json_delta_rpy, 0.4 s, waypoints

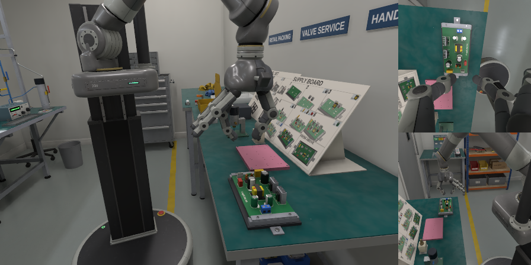R 522 334 976, -1 -4 -100, -23 -97 4, 36, tips 0 -31 176, 30 125 157, 0 28 178, -30 124 157. Base. Camera 1007 62 1159, -91 28 -31, 31 95 -4

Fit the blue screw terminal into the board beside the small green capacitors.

{"done": true}
